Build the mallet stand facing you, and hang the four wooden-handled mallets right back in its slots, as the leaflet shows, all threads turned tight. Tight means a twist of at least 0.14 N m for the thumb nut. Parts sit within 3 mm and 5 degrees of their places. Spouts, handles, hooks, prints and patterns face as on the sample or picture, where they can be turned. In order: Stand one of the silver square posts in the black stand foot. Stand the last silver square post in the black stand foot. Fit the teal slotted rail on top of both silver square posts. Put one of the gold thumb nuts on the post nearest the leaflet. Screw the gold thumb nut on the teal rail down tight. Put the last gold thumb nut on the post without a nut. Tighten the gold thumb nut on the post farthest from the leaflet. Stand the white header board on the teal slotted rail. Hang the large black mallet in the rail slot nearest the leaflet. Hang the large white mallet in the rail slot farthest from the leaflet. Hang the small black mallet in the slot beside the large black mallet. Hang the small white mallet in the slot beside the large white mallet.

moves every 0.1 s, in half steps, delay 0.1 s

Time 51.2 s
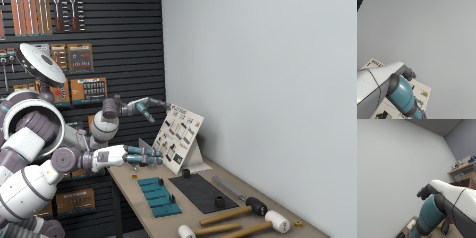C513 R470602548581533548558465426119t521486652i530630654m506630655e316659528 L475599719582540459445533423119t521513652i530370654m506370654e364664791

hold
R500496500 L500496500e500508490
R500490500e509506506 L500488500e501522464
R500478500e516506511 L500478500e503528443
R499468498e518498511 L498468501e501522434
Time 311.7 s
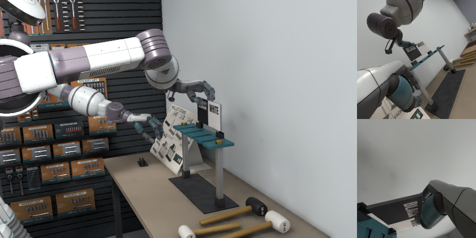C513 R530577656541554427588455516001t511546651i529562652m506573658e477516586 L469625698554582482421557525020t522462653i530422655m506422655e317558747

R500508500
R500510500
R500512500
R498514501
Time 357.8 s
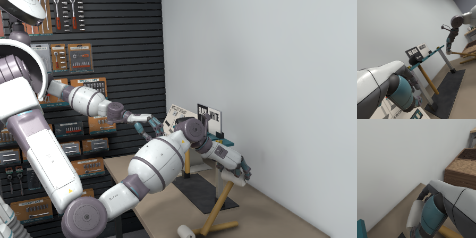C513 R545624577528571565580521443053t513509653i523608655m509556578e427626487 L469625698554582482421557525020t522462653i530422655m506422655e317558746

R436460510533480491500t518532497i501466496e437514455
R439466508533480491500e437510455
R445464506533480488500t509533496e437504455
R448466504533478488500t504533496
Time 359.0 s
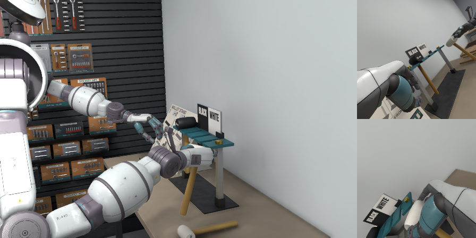C513 R514607583499512599599515499053t520508653i520608654m509556578e401619458 L469625698554582482421557525020t522462653i530422655m506422655e317558746

R482494503521486492500e520458460
R485496504520486493500
R482498509524484492500e466564558
R478494514529480489500e447596599
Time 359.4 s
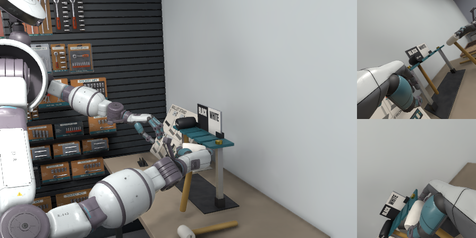C513 R511606584489499599599509511053t520508653i520608654m509556578e401618456 L469625698554582482421557525020t522462653i530422655m506422655e317558747

R474498519533478488500e445606628
R475498521533478488500
R478506524533478488500
R481508524530478487500
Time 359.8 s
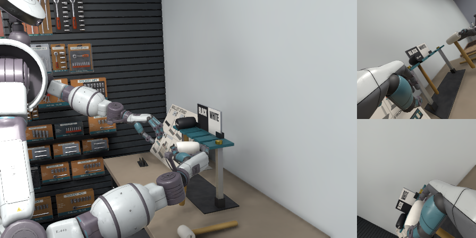C513 R506607587474480594597496526053t520508653i520608654m509556578e393637481 L469625698554582482421557525020t522462653i530422655m506422655e317558747

R485514524524482489500
R489518518518486491500
R491524512512492496500
R495524506507496500500
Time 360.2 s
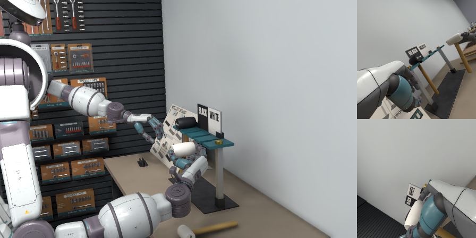C513 R503610591463470588593486534054t520508653i520608654m509556578e392643495 L469625698554582482421557525020t522462653i530422655m506422655e317558747

R497524502503498500500
R498520501
R500514500
R500506500
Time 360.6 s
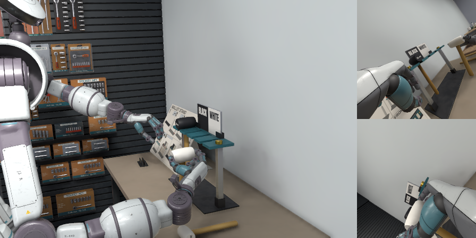C513 R503615591463469587593486535054t520508653i520608654m509556578e392643498 L469625698554582482421557525020t522462653i530422655m506422655e317558746

R498498501
hold
hold
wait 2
R500496500497500500500t506530497i504470497
